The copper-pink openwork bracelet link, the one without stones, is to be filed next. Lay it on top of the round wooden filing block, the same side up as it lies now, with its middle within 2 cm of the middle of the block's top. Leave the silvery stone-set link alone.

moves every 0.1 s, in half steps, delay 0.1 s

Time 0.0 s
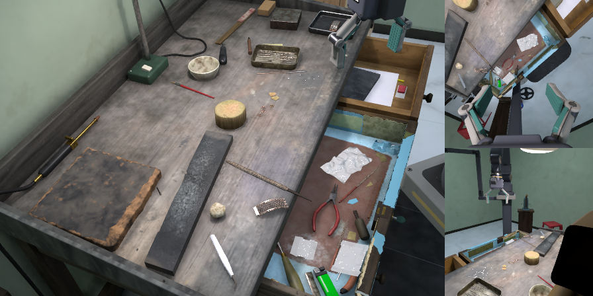C544 R555607404500600500594500534096e565492358

hold
R498504498500494500500
R493508495500486500500
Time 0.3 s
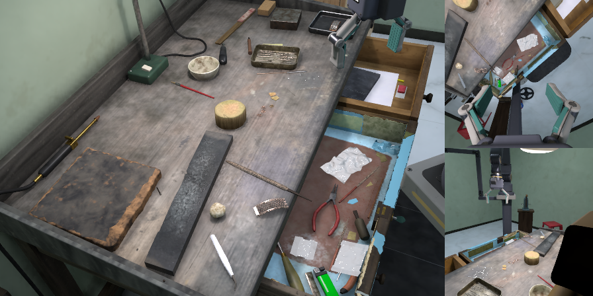C544 R555607404500600500594500535096e565492358

R485514490500478500500
R478522485500470500500
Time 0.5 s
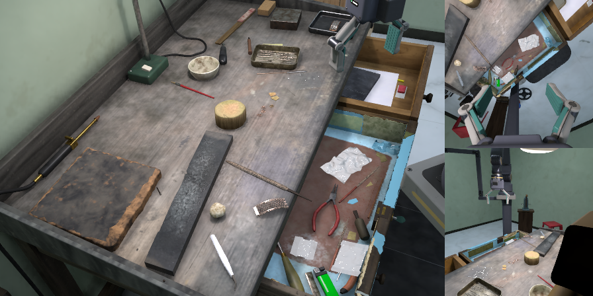C544 R554608404500600500591500541096e565492359

R471532478500466500500
R463536473500466500500
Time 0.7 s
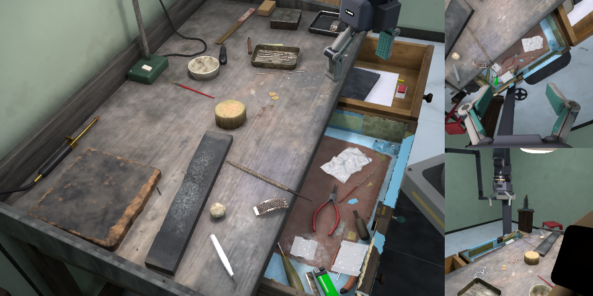C544 R551611402500600500585500552096e564493360

R458540468500466500500
R454540468500464500460
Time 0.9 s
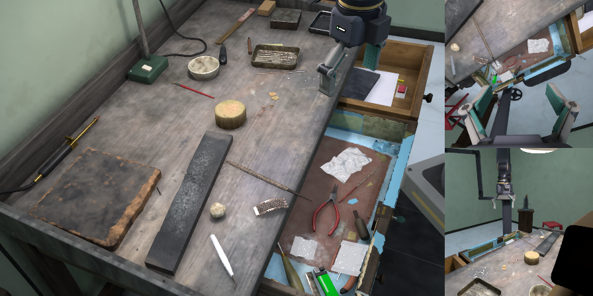C544 R547615398500600500578500563096e562494362

R454540466500464500460
R454540466500466502460
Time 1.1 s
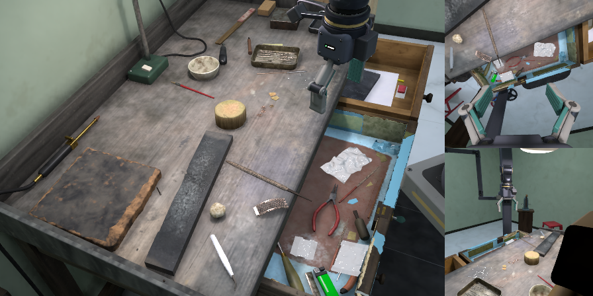C544 R541620395501600500568500573096e559496364

R452540466500466502500
R452540466500466500500
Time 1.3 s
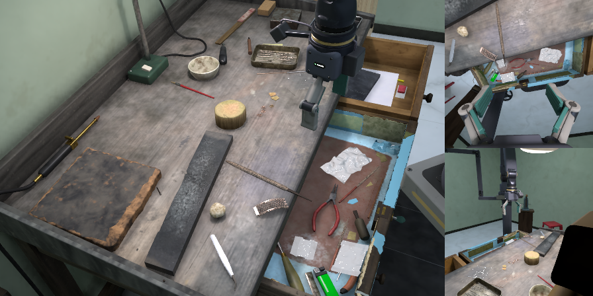C544 R536624391500600500558500582096e554498366

R454540468500466500500
R456540468500464502460
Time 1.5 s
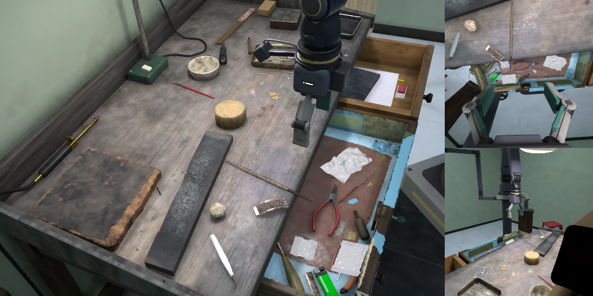C544 R531629387501600500546500589087e549501368

R456542468500464502463
R456544468500466500500
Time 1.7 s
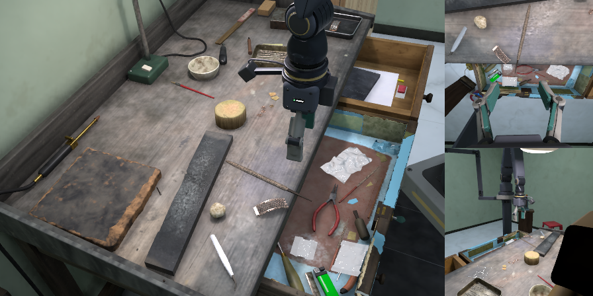C544 R526634384500600500533500594069e543504369

R459548471500466500500
R463550473500466502500
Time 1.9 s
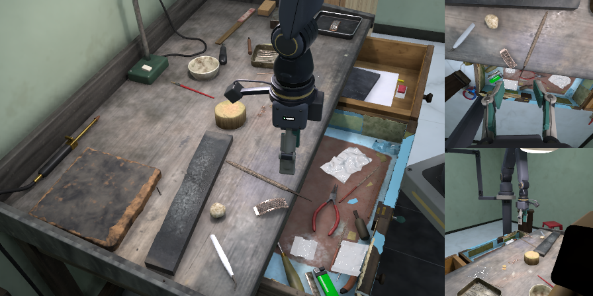C544 R521639380500600500521500598051e537508369

R471548478500466500500
R478544485500464500500
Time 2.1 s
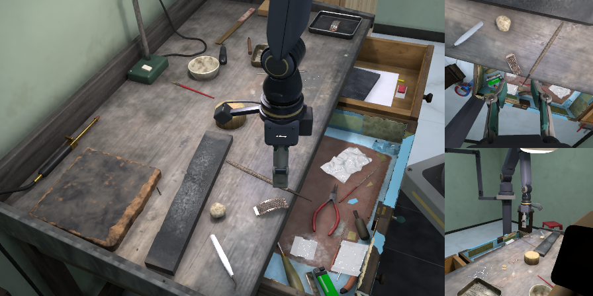C544 R517645377500600500507500600046e530513370

R485540488500464502500
R491534493500466502500
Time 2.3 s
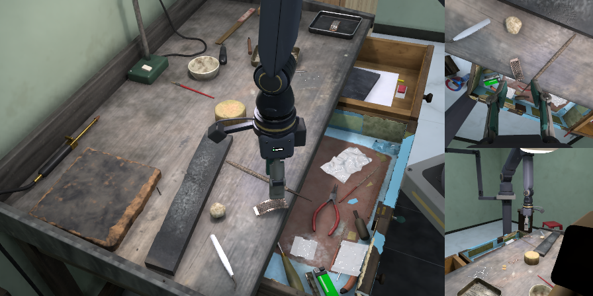C544 R515649376500600500493500600046e525518370

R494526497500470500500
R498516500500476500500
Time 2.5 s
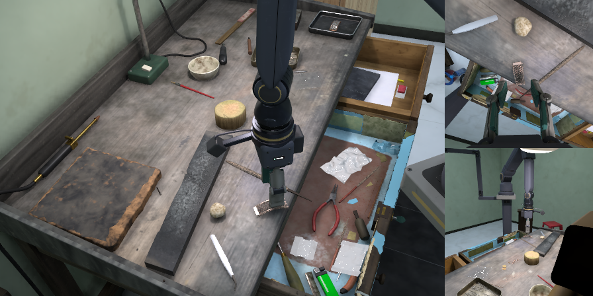C544 R514653375500600500480500598046e522521370

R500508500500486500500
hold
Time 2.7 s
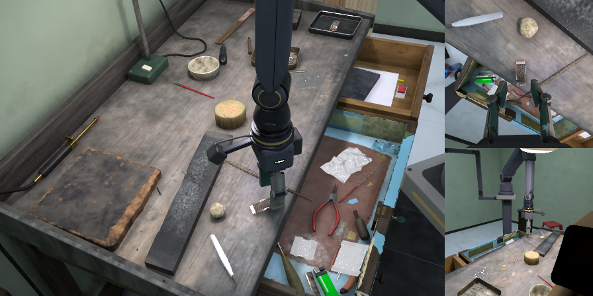C544 R514655375500600500473500596046e521523371

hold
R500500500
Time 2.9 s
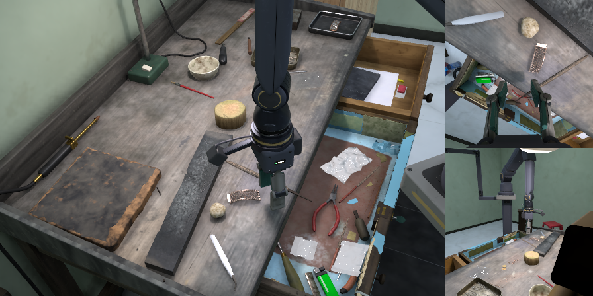C544 R514655375500600500472500596046e521524371

R492500503500504500500
R483500510500510500500
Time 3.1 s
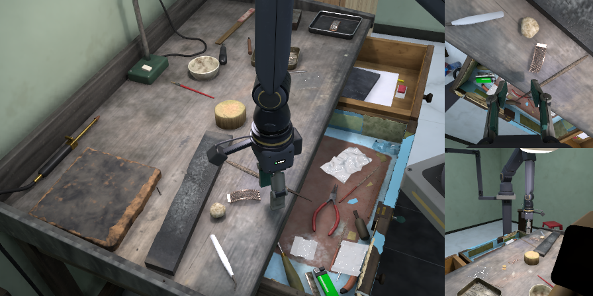C544 R514655375500600500472500596046e521524371

R470504516500514500500
R457506521500518500500
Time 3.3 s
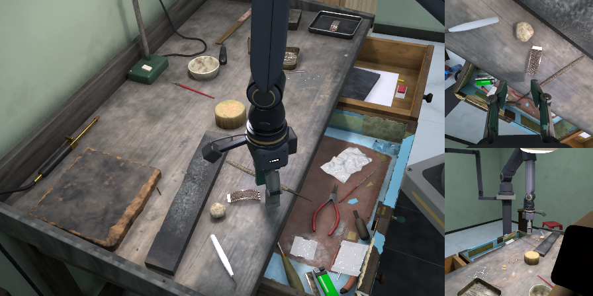C544 R511655377500600500477500597046e521524371

R457508523500520500500
R463510520500520500500
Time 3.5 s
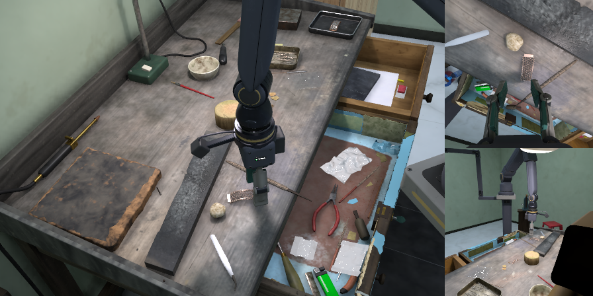C544 R506656379500600500484500599046e521526372

R474510513500516500500
R483506508502512500500
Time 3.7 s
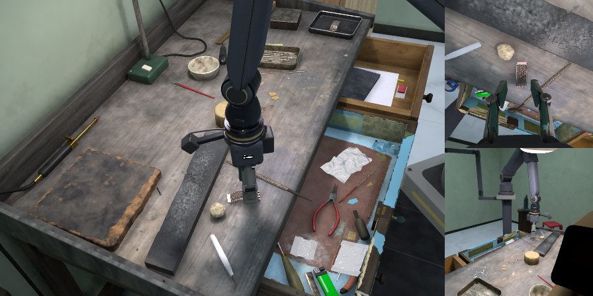C544 R502657381500600500491501600046e520528373

R491504505
hold
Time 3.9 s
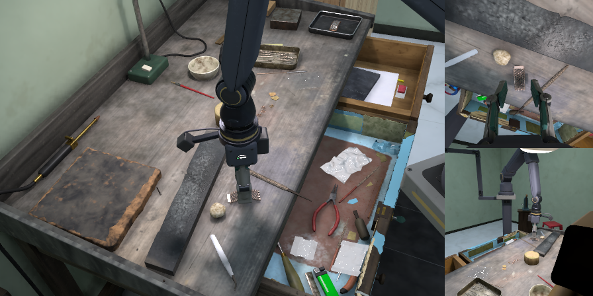C544 R501657382501600500495500600046e519529373

hold
hold
R502506500
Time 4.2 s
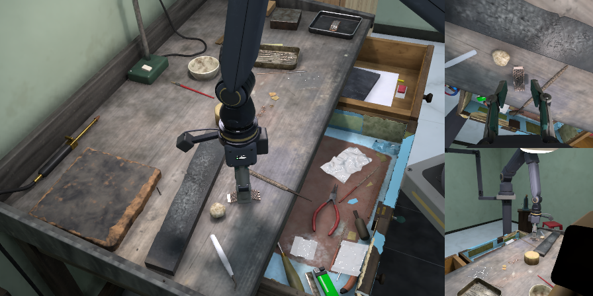C544 R501658382500600500495500600046e519529373

R502514500
R502520500500498500500
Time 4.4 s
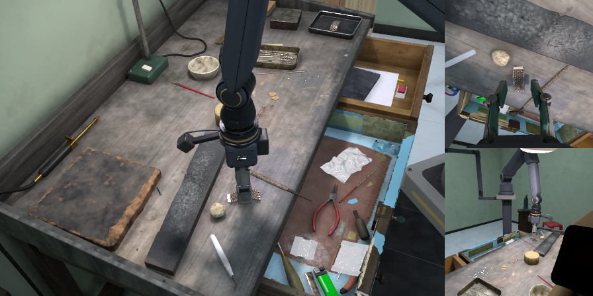C544 R501659382500600500495500600046e519529373

R500522500500498502469
R500518500
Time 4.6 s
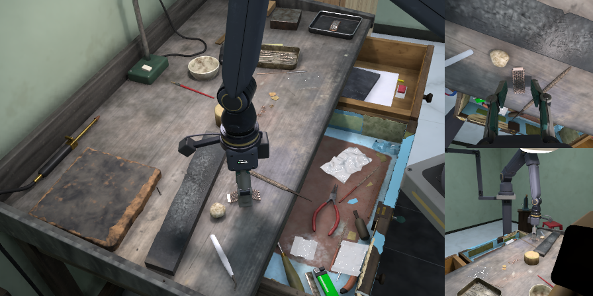C544 R501661382500600500494500600046e518531374

R500510500
hold
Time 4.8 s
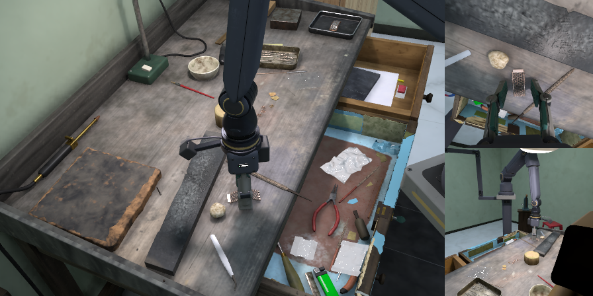C544 R501663382500600500494500600046e517533374

R500502498
hold
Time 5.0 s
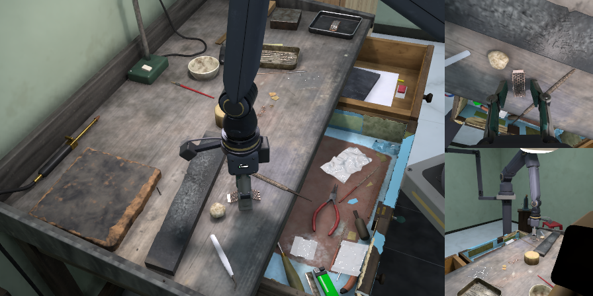C544 R501663382500600500494500600042e517534374

hold
hold
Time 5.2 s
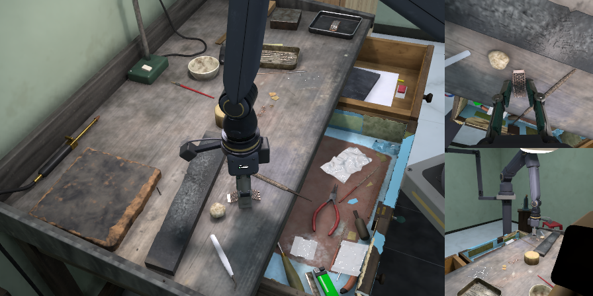C544 R501663382500600500494500600026e517534374

hold
hold
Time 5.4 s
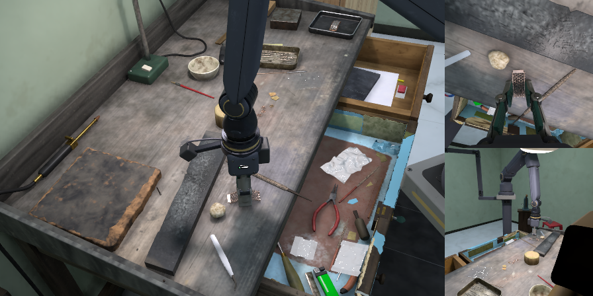C544 R501663382500600500494500600022e517534374

hold
R499488504500500500490
R499474510
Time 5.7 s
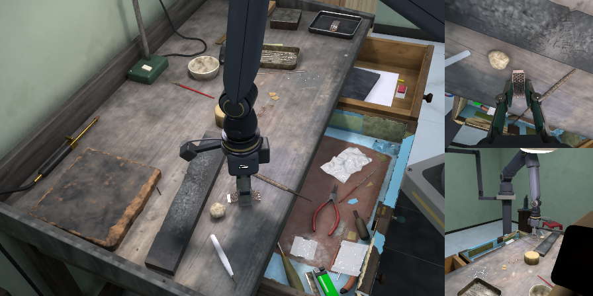C544 R501663382500600500494500600022e517534374

R499460526
R494452546
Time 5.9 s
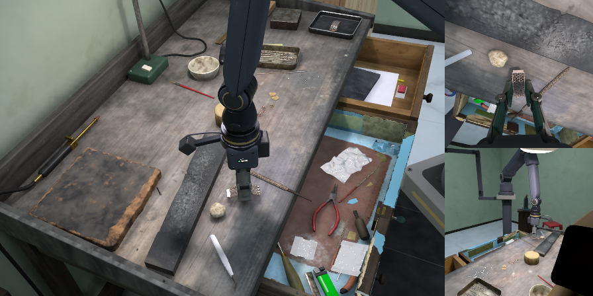C544 R501659384500600500494500600022e519531374

R491452569
R489460585
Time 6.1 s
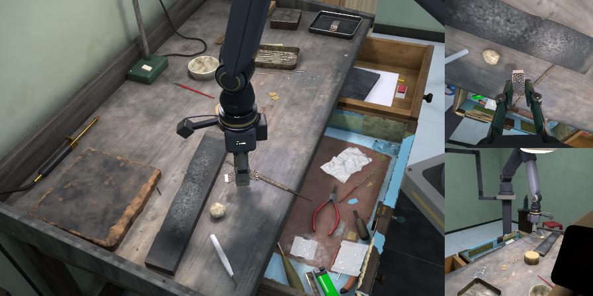C544 R500654390500600500494500600022e523528376

R490468593
R490476597
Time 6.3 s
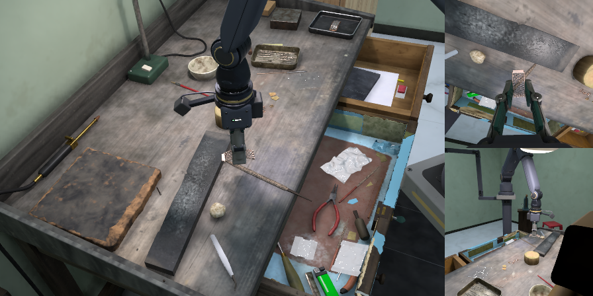C544 R499649400500600500494500600022e529527381

R488482597
R488488597
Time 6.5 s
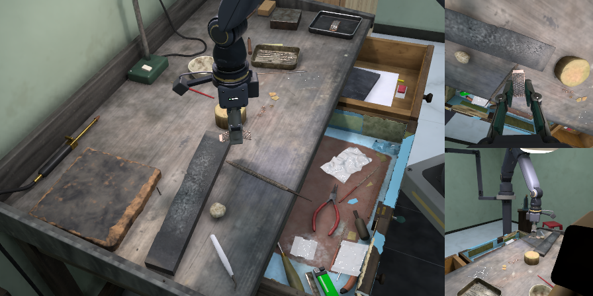C544 R498647411500600500494500600022e533529385

R489494599
R490498595
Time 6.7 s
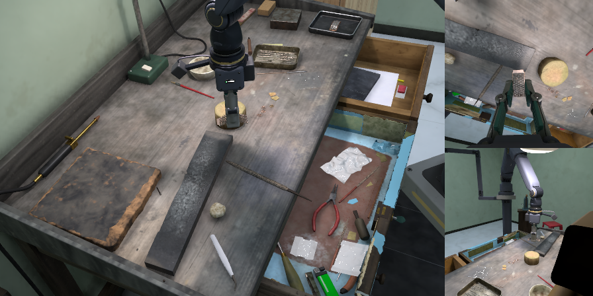C544 R497646422500600499494501600022e536533389

R492506582
R492512565
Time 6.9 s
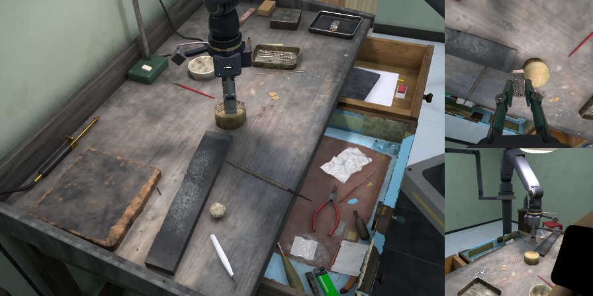C544 R496646432500600499494501600022e537539392

R494514544
R497514524
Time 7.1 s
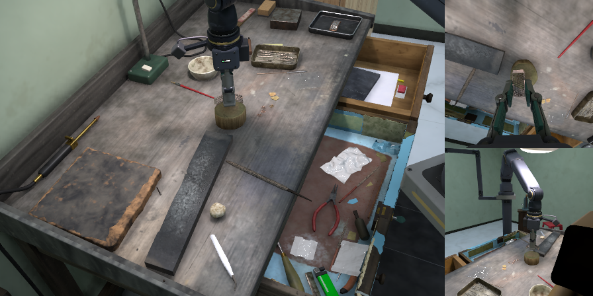C544 R495647438500600499494501600022e537545395

R499510510
hold
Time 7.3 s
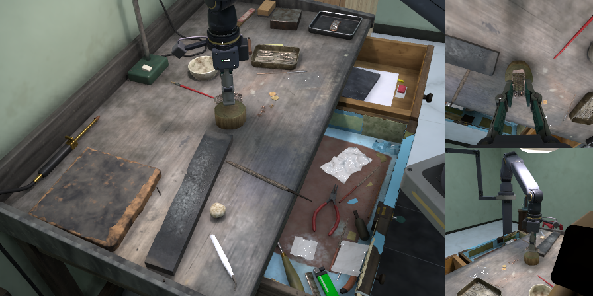C544 R495649440500600500494500600022e537549395

hold
hold
R500508498
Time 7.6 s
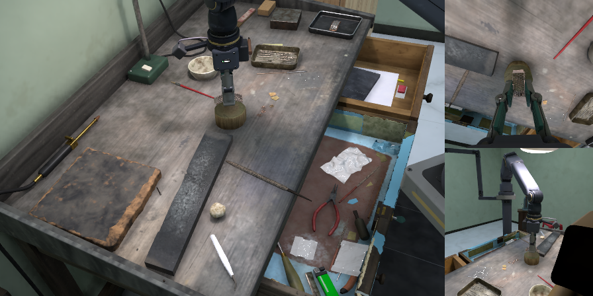C544 R495649440500600500494500600022e537549395

R501518496
R500522498
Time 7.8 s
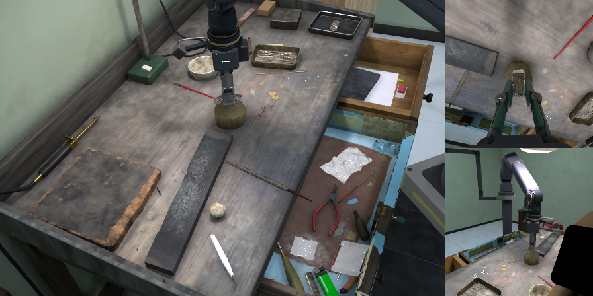C544 R495649440500600500494500600022e537549395

R500520500
R500516500
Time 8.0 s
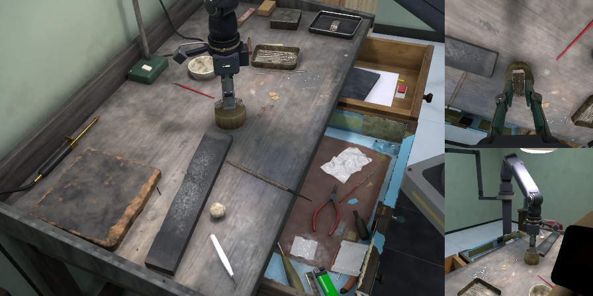C544 R495652440500600500494500600022e536551396

R500510500
hold
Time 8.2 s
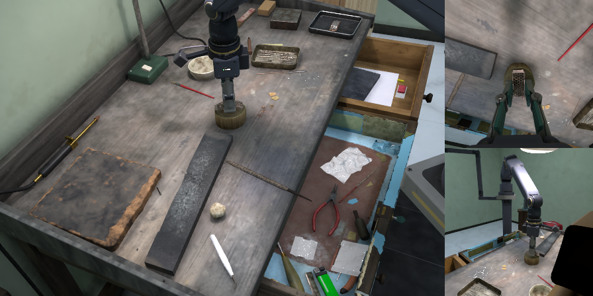C544 R495654440500600500494500600022e536553396

hold
R500502498500500500524
hold
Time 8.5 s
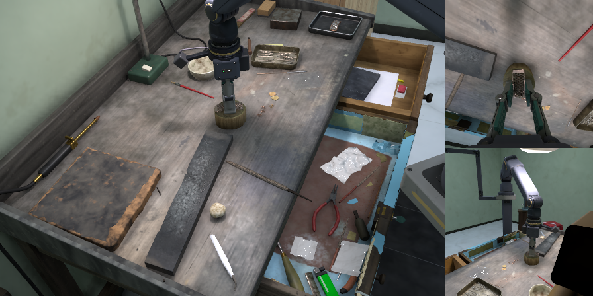C544 R495654440500600500494500600022e536553396

hold
hold
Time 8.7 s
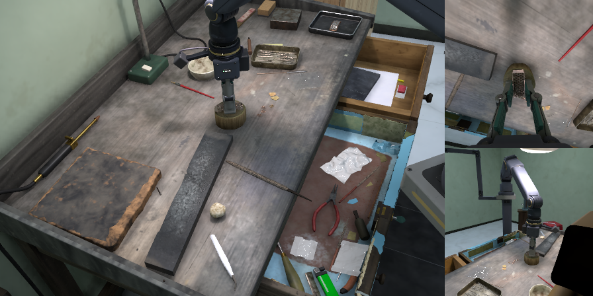C544 R495654440500600500494500600023e536553396

hold
hold
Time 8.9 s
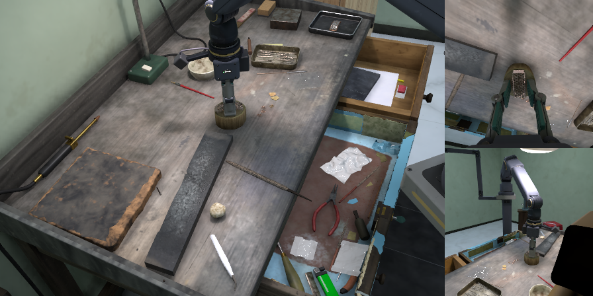C544 R495654440500600500494500600036e536553396

hold
hold
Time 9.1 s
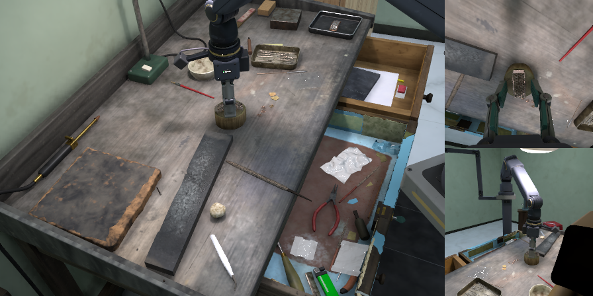C544 R495654440500600500494500600046e536553396

R500498502
R500492502
R500482500
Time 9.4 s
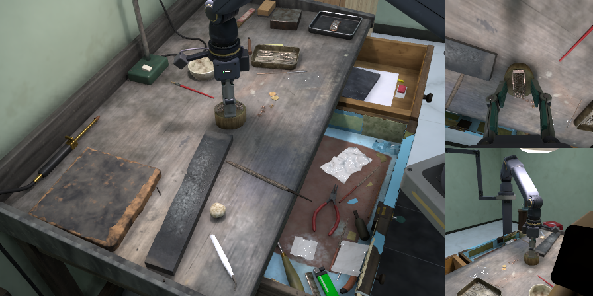C544 R495654440500600500494500600046e536553396

R500468498
R500456500
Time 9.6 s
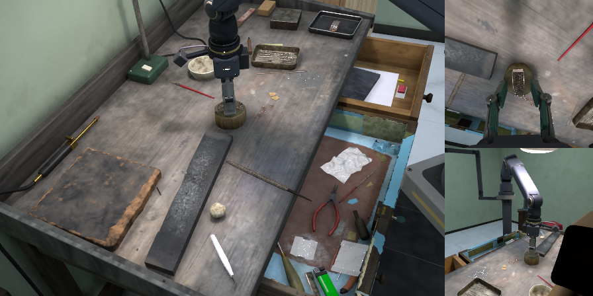C544 R495652440500600500494500600046e536551396

R500448500
R500446500
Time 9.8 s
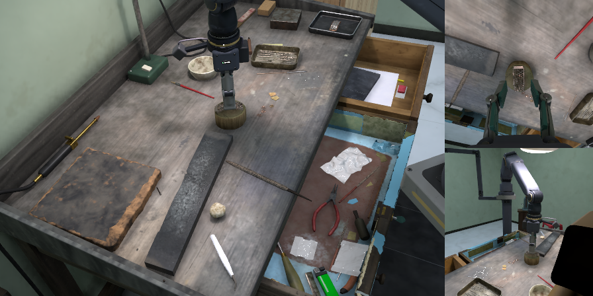C544 R495648440500600500494500600046e537548395

R500458500
R500474500
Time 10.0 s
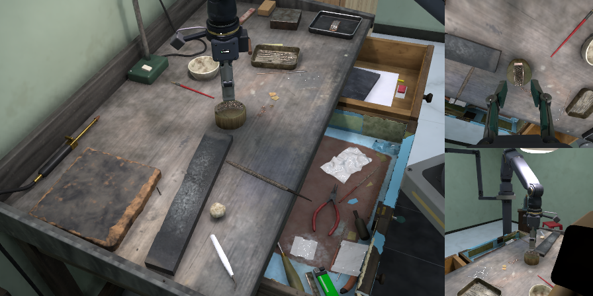C544 R495642440500600500494500600046e538543394

R500488500
hold
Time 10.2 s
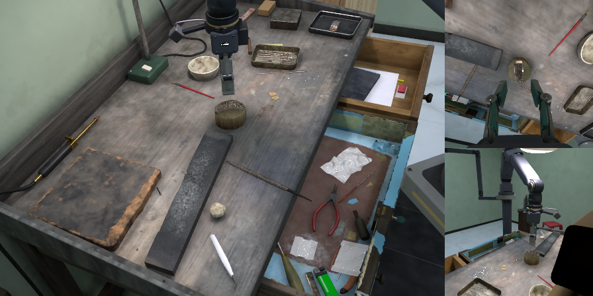C544 R495638440500600500494500600046e538541394

hold
hold
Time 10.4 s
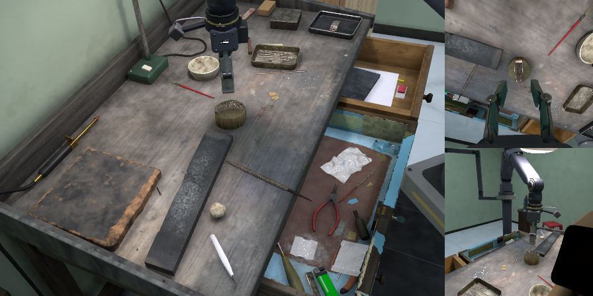C544 R495638440500600500494500600046e538541394

hold
hold
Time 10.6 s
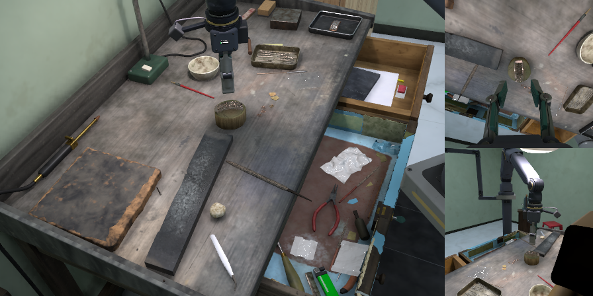C544 R495638440500600500494500600046e538541394

hold
hold
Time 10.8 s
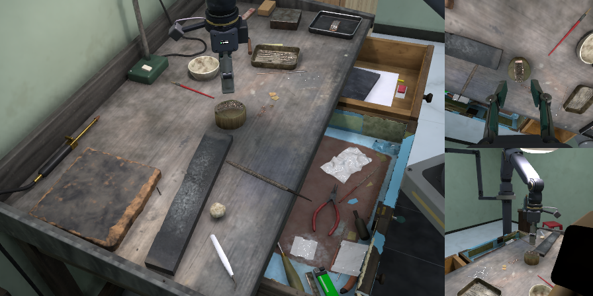C544 R495638440500600500494500600046e538541394

hold
hold
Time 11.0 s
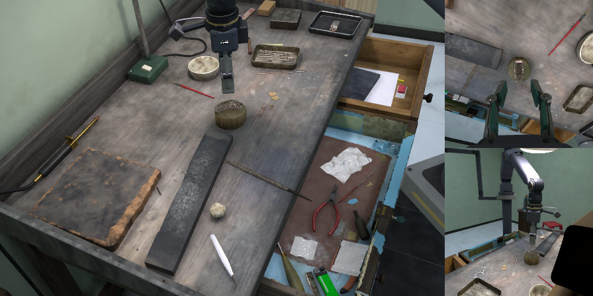C544 R495638440500600500494500600046e538541394

done
